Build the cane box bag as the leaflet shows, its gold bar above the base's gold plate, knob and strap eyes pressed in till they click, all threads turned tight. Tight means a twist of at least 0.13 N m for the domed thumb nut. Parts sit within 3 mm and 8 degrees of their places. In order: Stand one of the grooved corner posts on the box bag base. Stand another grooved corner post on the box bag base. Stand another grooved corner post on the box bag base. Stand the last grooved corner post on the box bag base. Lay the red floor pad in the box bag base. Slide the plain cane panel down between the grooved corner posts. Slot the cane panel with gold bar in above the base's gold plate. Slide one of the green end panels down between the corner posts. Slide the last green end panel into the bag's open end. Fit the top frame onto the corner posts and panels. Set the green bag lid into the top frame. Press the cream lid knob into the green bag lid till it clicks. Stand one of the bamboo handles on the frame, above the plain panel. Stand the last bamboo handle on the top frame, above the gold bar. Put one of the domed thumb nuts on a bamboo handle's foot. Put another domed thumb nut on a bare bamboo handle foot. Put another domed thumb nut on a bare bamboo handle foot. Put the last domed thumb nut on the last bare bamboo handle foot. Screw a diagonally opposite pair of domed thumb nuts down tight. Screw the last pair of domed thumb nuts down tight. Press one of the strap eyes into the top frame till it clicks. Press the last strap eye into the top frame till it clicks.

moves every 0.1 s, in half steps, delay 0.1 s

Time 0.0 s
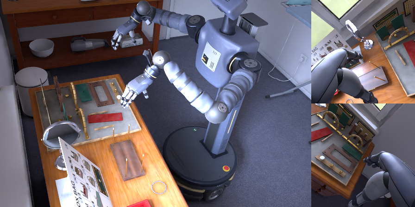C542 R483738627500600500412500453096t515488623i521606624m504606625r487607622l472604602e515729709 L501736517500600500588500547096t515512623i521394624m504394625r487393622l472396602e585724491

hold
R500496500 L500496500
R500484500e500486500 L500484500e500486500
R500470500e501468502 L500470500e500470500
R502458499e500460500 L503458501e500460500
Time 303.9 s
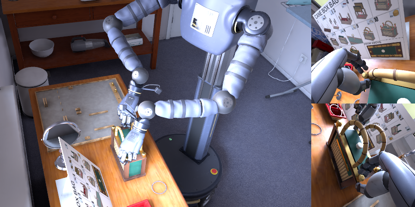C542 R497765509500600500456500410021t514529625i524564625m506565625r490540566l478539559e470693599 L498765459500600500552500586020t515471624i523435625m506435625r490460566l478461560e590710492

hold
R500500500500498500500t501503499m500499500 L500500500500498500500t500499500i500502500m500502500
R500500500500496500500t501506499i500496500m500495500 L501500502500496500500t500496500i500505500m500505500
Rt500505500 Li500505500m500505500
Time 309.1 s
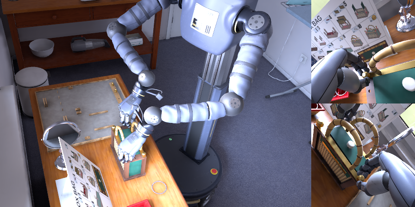C542 R498765509501600500422500438010t513535625i524559626m506560626r490540563l479539557e478702593 L498765459501600500588499548009t516466624i524442626m506442625r490460563l479461557e597704483

R500500500501558502500t504511496i499495498m500493497 L502498499502574499500t500491497r500500497l500500498
R500500500501556502500t504512496r500500497l500500498 L502500499500572500500r500500497l500500498
R502498499500556500500t503512496i499495498r500500497l500500498 L501500497501572502500l500500498
R502498499500570500500e551518456 L501498497501566502500r500499497l500499498
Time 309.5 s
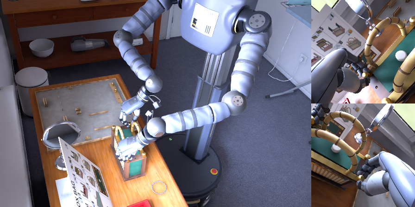C542 R497765509500600500403500477009t515535624i524558625m506559625r490540559l479540554e486707585 L498765459501600500600499494008t515466624i524442626m506443625r490460559l479461554e593698480

R500500500500584500500 L502498499501556502500
R502500499501560502500r499501499l500501499 L502498499500536500500
R503498501503524501500 Lt499492498m500504499r499499499l500499499
Lt499493498m500503499
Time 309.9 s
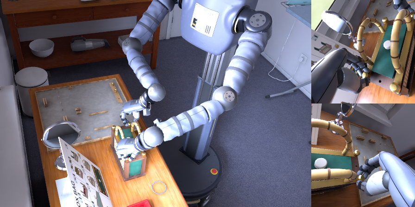C542 R497765509500600500403500524009t515535624i524559625m506559625r490541558l479540552e495709578 L498765459500600500592500461008t516466624i524442626m506443625r490459557l479460552e586696482

Rt502511497i499494498r500501499l500501499 L500498500500500500500t499492498r499499499l500499499
Lt499491497i498508497m500504498r500499499
Lt499493498i498507497
Rt501509498i499495499m500496498r500501499 Lt499495499i499505498m500502499
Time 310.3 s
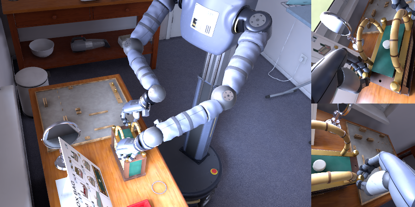C542 R498765509500600500403500524009t515535624i524559625m506559625r490542557l478542551e496709578 L498765459500600500592500461009t515466624i524443626m506443625r490457556l478458551e585696482

R500500500t500503499i499498499m500498499r500501500 Lt500498500i500502500m500501500
R500500500498494501500t500499500i500501500m500501500r500499500 L502498499500496500500t500501500i500499500m500499500
R500498500498460501500t500498500i500502500m500502500 L502500499500478500500t500502500i500498500m500498500
R500498500500424500500t500497500i500503500m500503500e440482543 L500500500499458498500t500503500i500497500m500497500
R500500500500422500500t500496500i500504500m500504500 L501500502499442498500t500504500i500496500m500496500
